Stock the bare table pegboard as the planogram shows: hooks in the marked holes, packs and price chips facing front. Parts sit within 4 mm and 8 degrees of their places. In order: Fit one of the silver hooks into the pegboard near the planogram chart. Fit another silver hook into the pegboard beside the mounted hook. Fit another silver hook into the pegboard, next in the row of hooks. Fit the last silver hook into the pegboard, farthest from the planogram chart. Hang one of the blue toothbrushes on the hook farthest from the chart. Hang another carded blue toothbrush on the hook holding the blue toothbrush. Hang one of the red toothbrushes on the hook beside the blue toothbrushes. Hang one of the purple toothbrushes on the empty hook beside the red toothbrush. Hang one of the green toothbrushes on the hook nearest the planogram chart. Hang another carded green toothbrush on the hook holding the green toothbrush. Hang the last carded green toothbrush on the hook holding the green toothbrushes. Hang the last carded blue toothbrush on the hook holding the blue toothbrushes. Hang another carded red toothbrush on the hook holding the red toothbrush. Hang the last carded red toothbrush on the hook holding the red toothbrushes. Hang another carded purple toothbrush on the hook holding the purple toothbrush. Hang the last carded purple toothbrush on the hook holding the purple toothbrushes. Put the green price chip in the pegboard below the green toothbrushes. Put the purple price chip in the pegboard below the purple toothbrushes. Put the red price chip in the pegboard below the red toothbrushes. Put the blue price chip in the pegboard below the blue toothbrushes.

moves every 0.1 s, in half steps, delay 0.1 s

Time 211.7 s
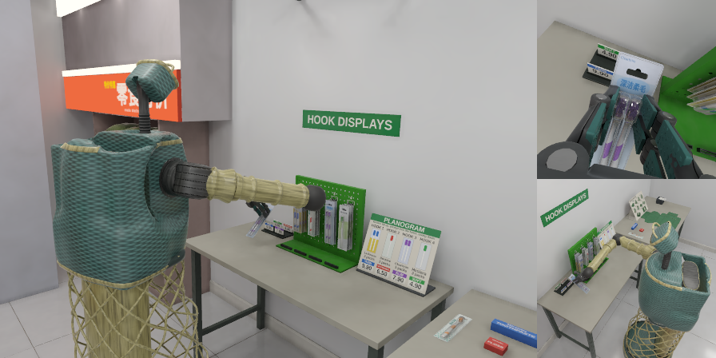C513 R497666769549575545571496429031e548615653

R564474392522502475500e535490370
R567474392522502475500e530492362
R568476394522502475500
R571476397522502475500
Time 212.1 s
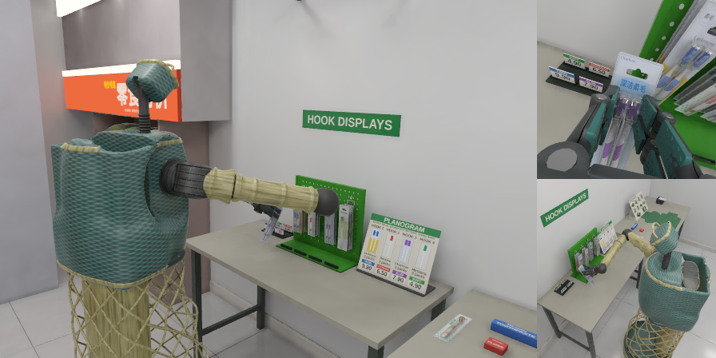C513 R511660745561556555569496427031e556612625

R574478399522502475500
R579478399523500477500
R583478401525500476500
R589480406525502476500
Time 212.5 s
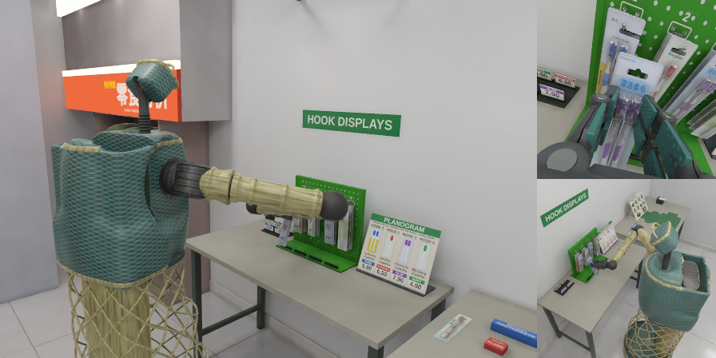C513 R529654720570531564568498427031e556605585

R593482420522502476500
R602484441522500476500
R601486464522500478500
R589492489516500484500
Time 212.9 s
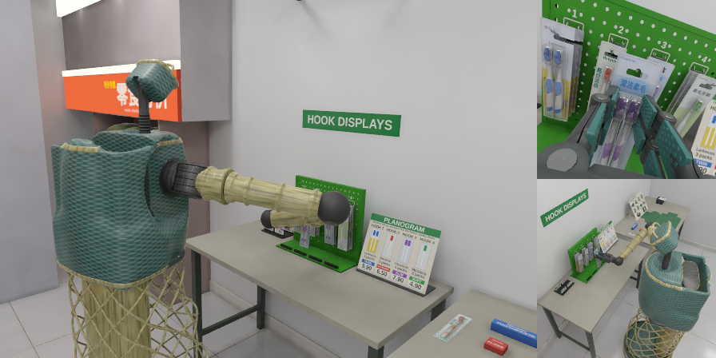C513 R547650706574510567567499426031e552600566

R566494509509500489500
R539496515e501506504
R515498512502502499500e502510506
R503500505
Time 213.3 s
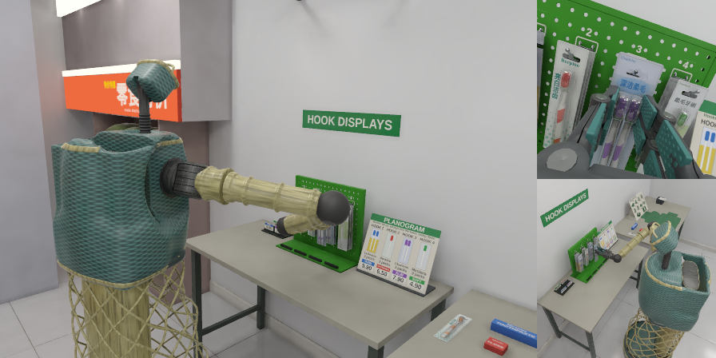C513 R563649706574497567567499426031e551600563

R499498503
hold
R497498502
hold
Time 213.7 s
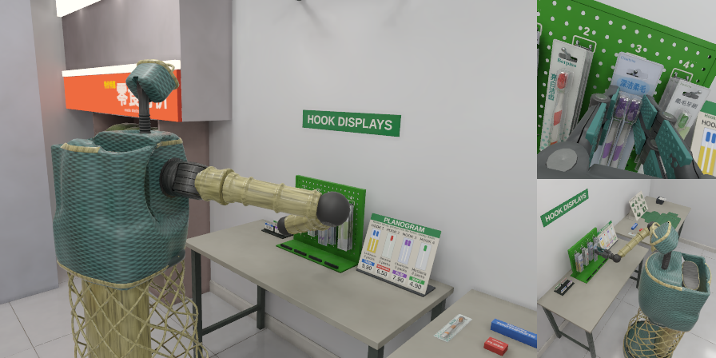C513 R563649706575497567567499425031e551600563

hold
R501500502
R503500505
R506500508
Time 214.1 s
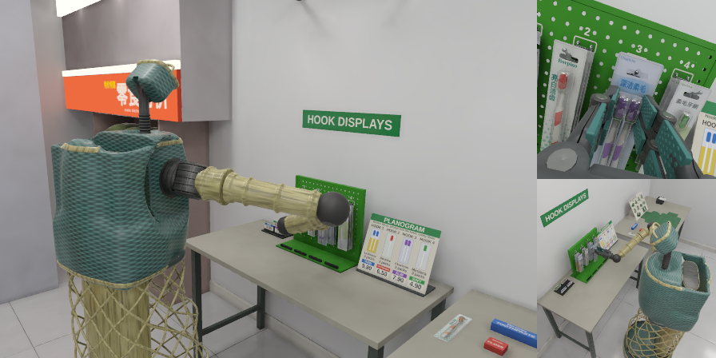C513 R563649706575497567567499425031e551600563

R508500512501500502500
R512500511
R511500509
R508500509
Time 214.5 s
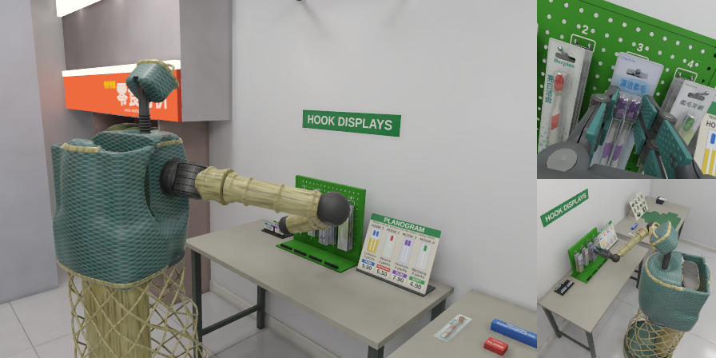C513 R566650708575498566566500425031e552601565

R507502510
R507504507
R506504506
hold
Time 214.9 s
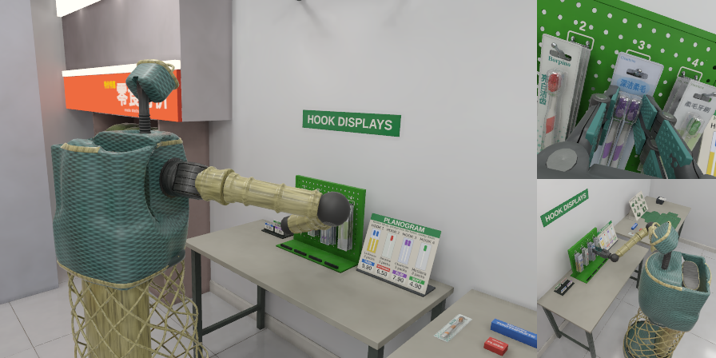C513 R568650710575498566567500425031e552601567

hold
hold
R497500502
R499500503
R502500503502498499500
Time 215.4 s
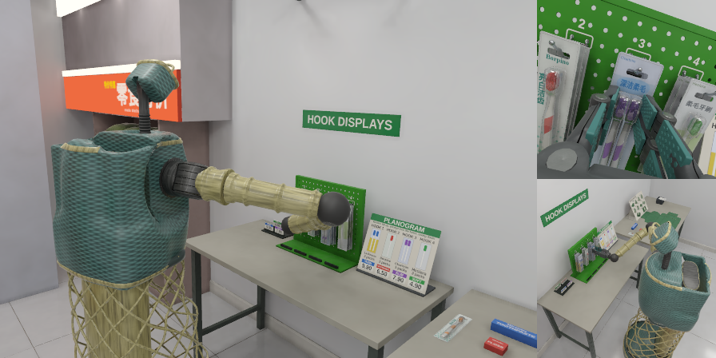C513 R568651711575498567567500425031e552601567

R504500502
R505502504502500499500
R503502505
R501502504
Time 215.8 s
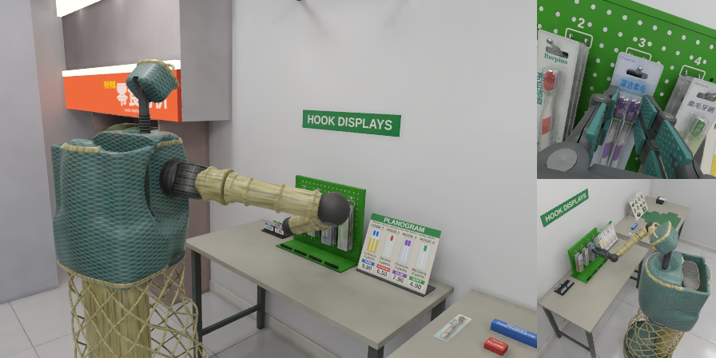C513 R569651711574496567567501426031e552602567

R499500503499500498520
hold
hold
hold
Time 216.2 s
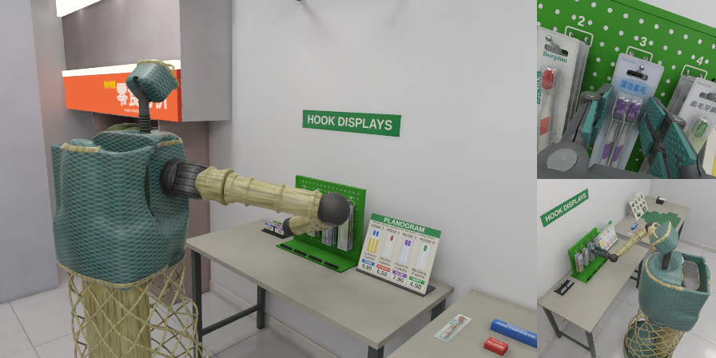C513 R569651712574496567567500426051e553602568

hold
hold
R484498491
R467500479497500499500
R440502475486500500500
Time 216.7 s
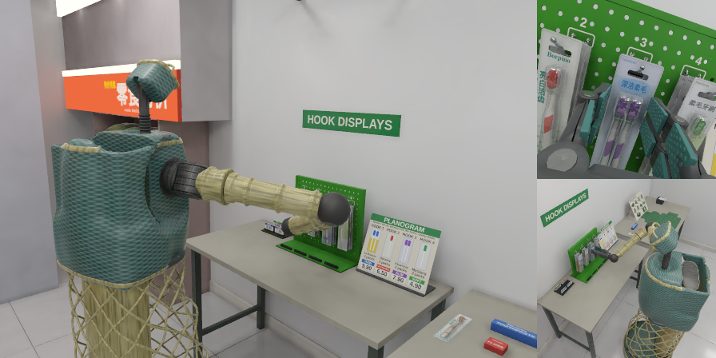C513 R567651711574496567567500426051e552602568

R416504482474500501500
R400508509461498502500
R398512538450496505479
R402516566447494504500e523520595
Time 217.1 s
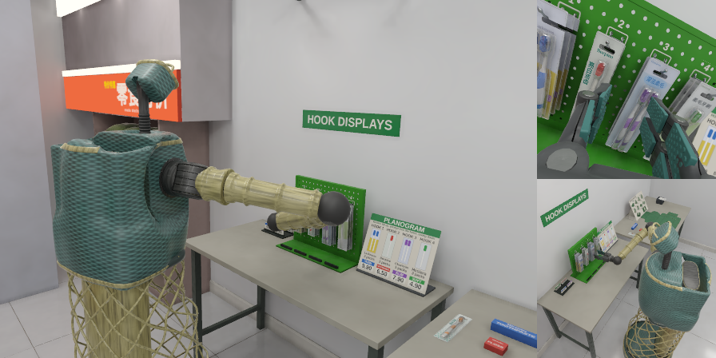C513 R546653711573516566568480430051e554602572

R409518583446490505500
R415520593446488505500
R420518597447486504500
R426520601448482506500e507496647
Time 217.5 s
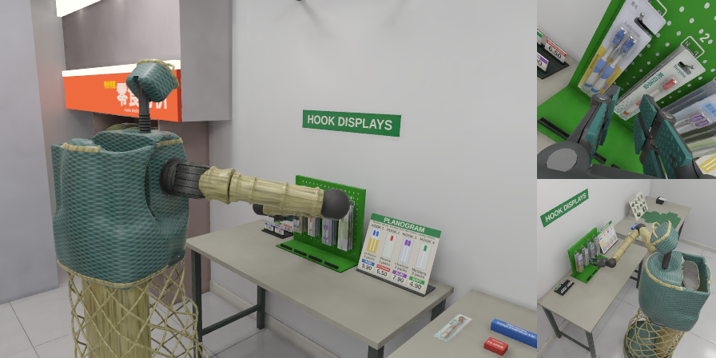C513 R530657727568541561574460446030e558604593

R432520603450480507500e498494644
R437522607451478509500
R444524610452476511500
R451526610453472512500
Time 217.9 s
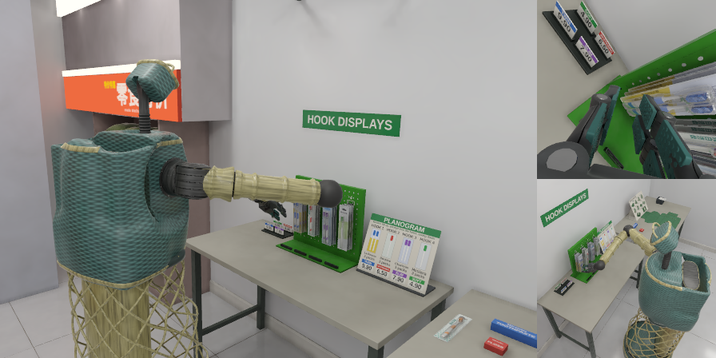C513 R516662750556566550582448476030e557603625

R457528611454470514500e469484622
R465530613457470515500e464488616
R473532614460468515500e458490613
R486532615462466518500e453496606
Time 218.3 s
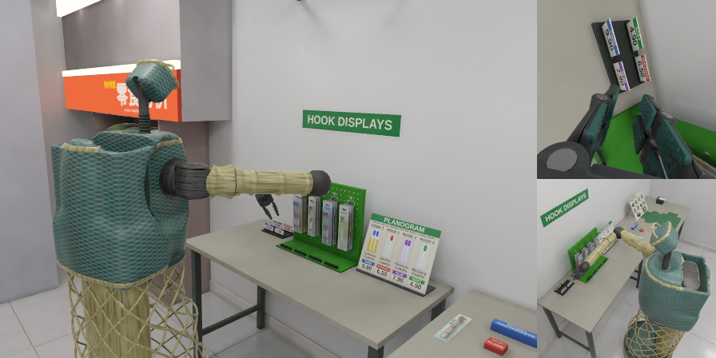C513 R506670778537587532589457517030e548598660

R497536613463464520500e449508600
R512538608466464521500e444518596
R525542601470466520500e439526592
R538540588475468520500
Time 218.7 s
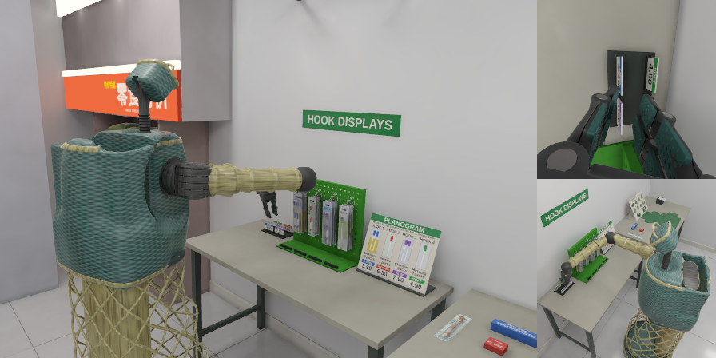C513 R507677800518597516586477546030e539600677

R544538576476470518500
R543532560482474517500
R534526540489482512500
R525516519493490504500
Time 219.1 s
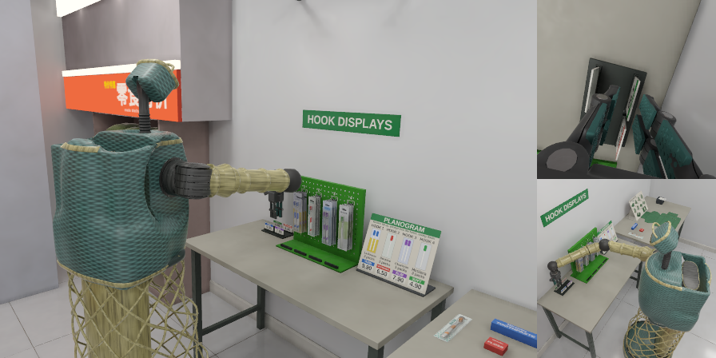C513 R516685817500600501575499566030e521606698

R512506507
hold
R502502499502500499500
hold
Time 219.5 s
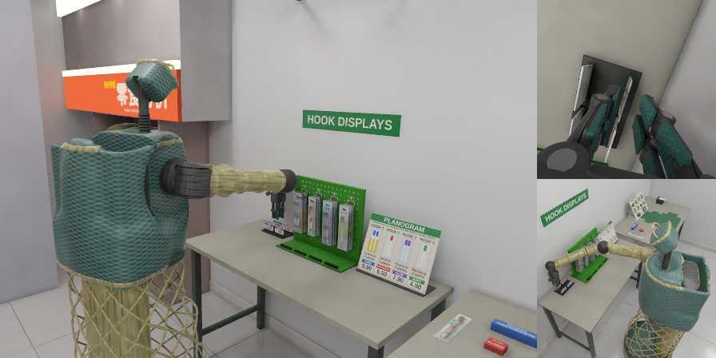C513 R517685818500600500574500568030e519607699

R502500499
hold
R501500497
R501510497
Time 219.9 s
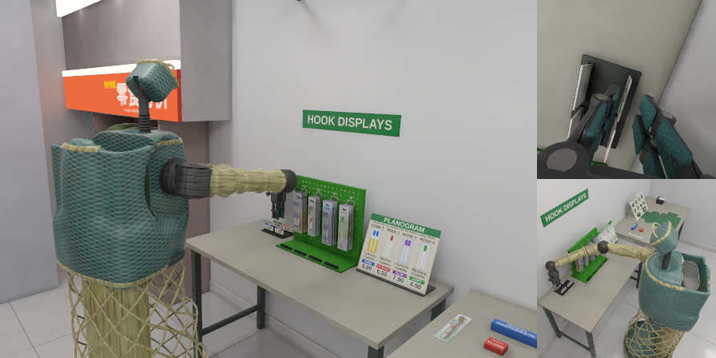C513 R517685818500600500574500568030e520607699

R499522496500500500484
R498534494
R498538494
R498530497
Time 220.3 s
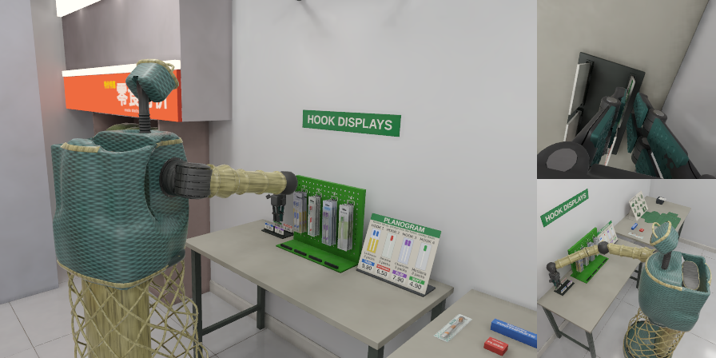C513 R517691816500600500574500568014e520609699

R500518500
hold
hold
R498498501499502498486
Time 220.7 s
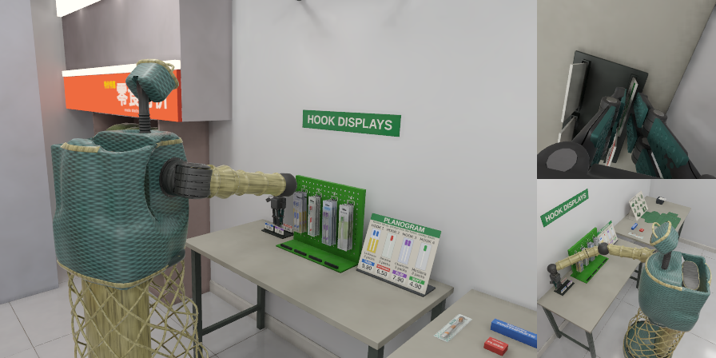C513 R517695816500600500574500568014e519611699

hold
R497500499500500500500
hold
R500500500
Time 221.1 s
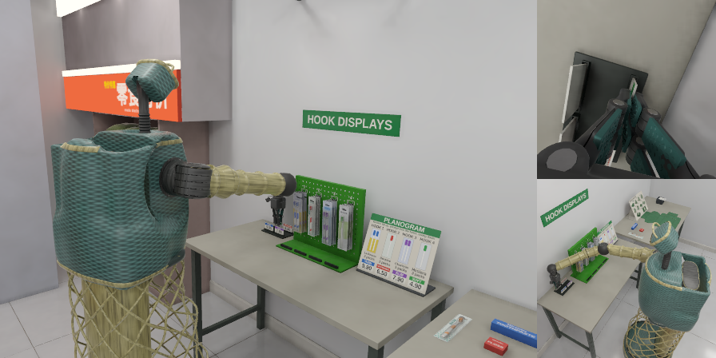C513 R517695816501600500574500567002e519611699

hold
R498500501
hold
hold
hold
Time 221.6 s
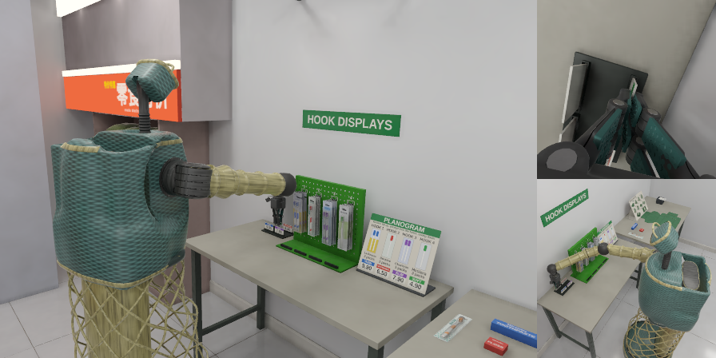C513 R517695816501600500574500567002e519611699

R502500499
hold
R502500499
hold
hold
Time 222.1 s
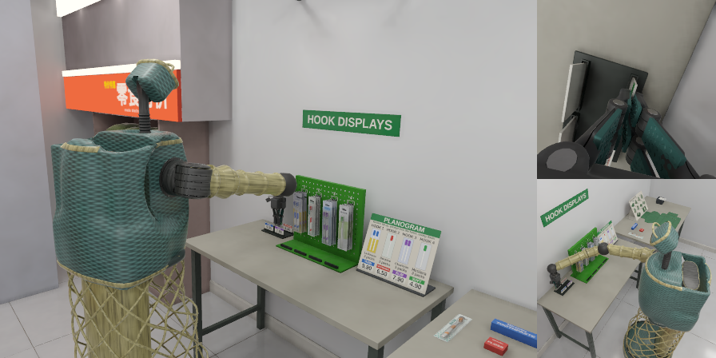C513 R517695816500600500574500567002e519611699

R500490500
R499478498
R491460487
R478448471
R465444444e552478448
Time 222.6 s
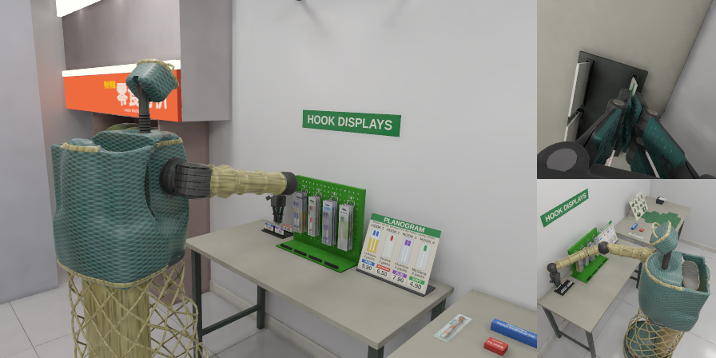C513 R516689814501600500574499567002e523607695

R456450421e563478429
R461456403e566476419
R472460391
R487466384
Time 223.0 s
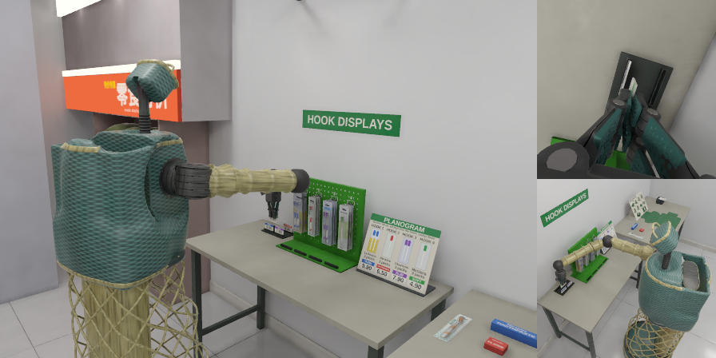C513 R509679799502600501574498567002e534603683

R502472381
R515476379498502501500e556488393
R525482380
R533486381
